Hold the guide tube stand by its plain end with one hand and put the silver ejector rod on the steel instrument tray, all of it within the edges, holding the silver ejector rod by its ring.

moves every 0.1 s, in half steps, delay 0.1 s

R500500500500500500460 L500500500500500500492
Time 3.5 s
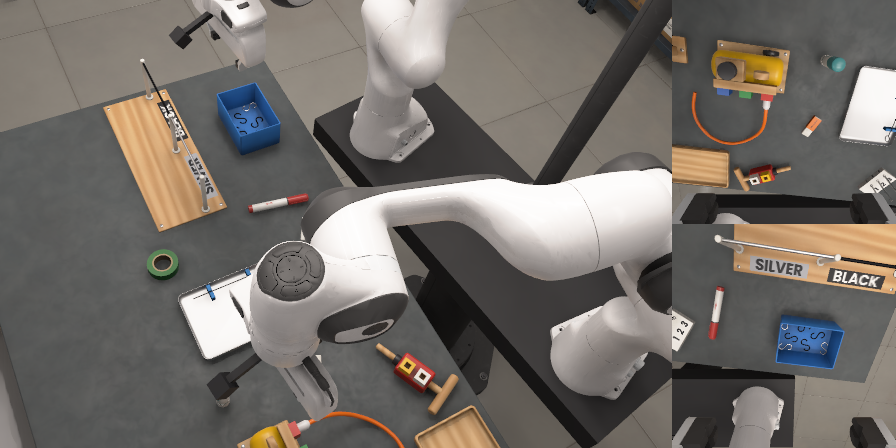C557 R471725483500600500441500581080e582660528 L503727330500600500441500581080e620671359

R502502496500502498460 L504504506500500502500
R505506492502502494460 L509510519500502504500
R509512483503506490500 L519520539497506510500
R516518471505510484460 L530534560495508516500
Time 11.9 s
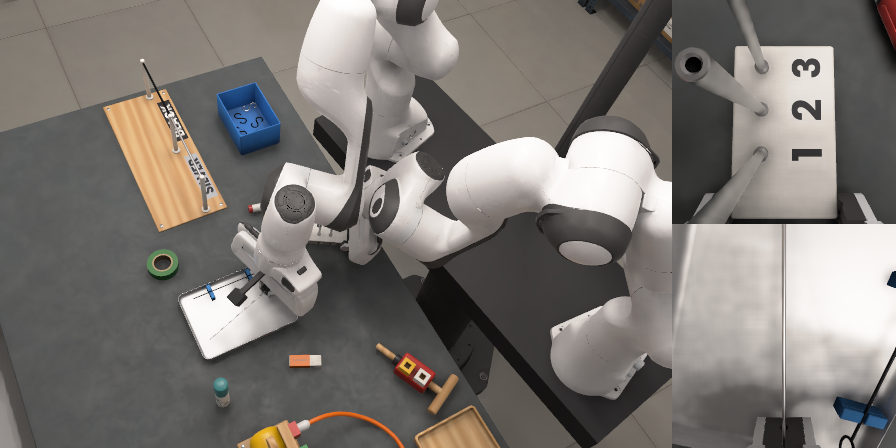C557 R495802396486599492428495569002e533673476 L535804435455589501503500600060e609678380

R500506500
hold
hold
hold
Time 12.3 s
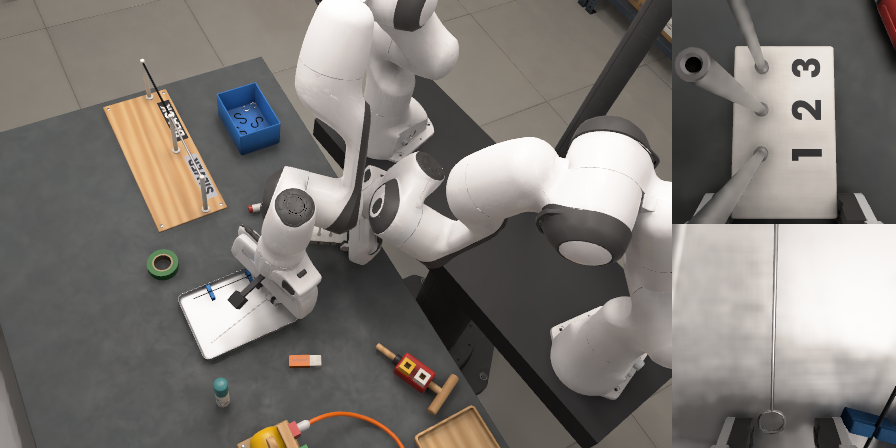C557 R495804396486599491428495569036e532674475 L535804435455589501503500600060e609678380

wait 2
R500492500 L500500500500500500510
R500482500 L500498500
R500466500 L504490500
R500452500 L508476501
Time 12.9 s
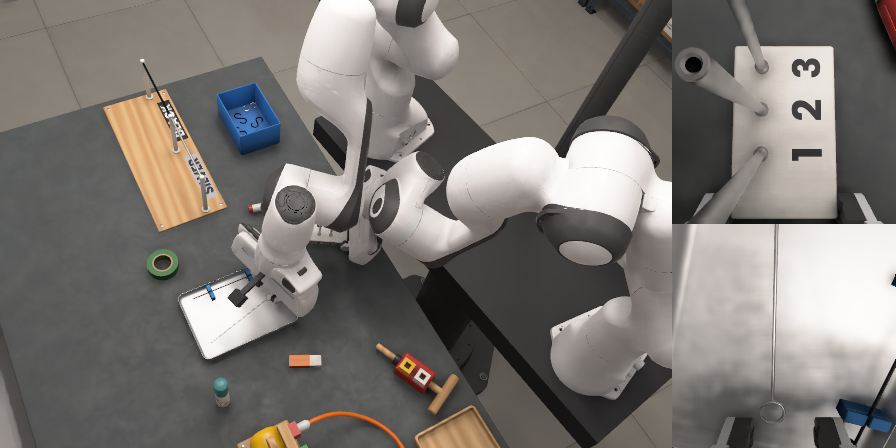C557 R495801396485599491428495569036e533673476 L535804435455589501503500600060e609678380

R500434500 L516452499
R500426500 L528436498
R500432500 L534430498
R500444500 L534434500
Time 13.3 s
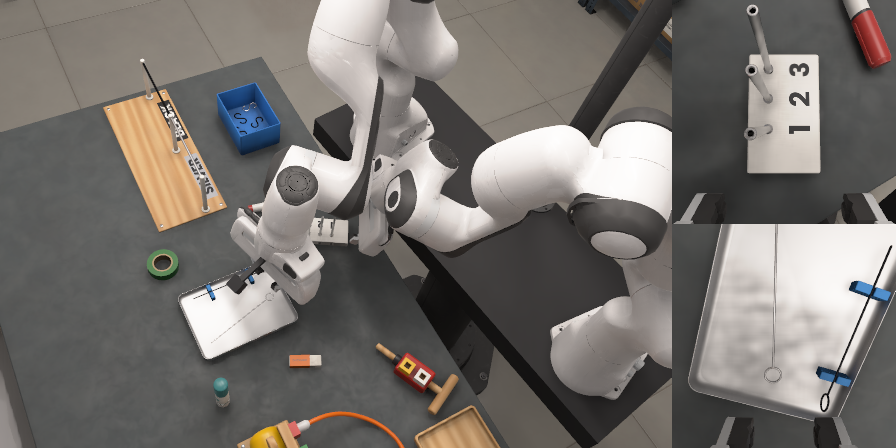C557 R495786396485598491428496569036e538667484 L540792434454589502503500600070e618671379

R500462500 L526452500
R500476498 L516472499
L506488498
L502496500
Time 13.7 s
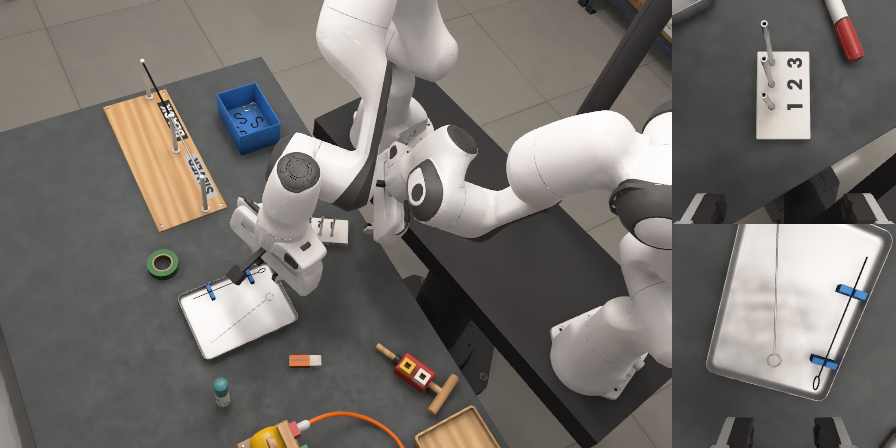C557 R495779396485599491428495569036e541664488 L544783434454589501503500600070e630664379

R500500500
hold
hold
hold
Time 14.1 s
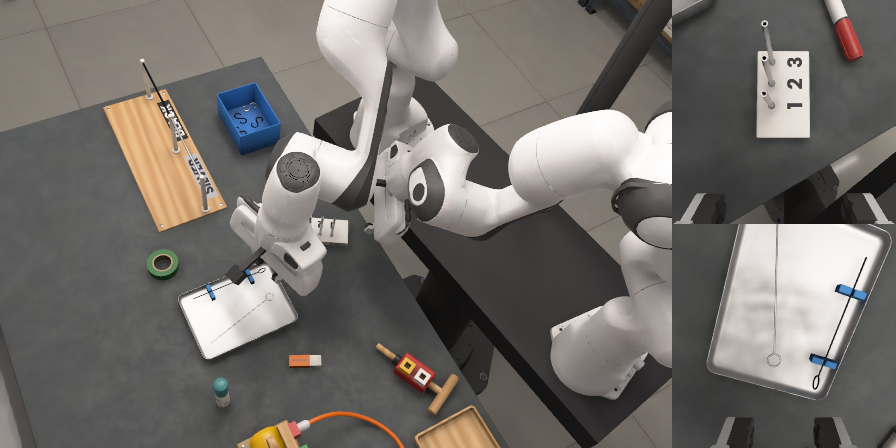C557 R495779396486599491428495569036e541664489 L545783435455589501503500600070e630664379

hold
hold
hold
hold
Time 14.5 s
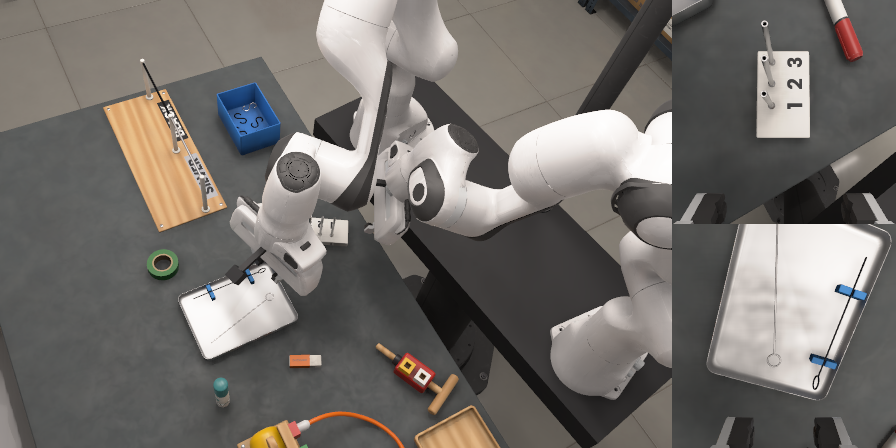C557 R495779396486599491428495569036e541664489 L545783435455589501503500600070e630664379

done
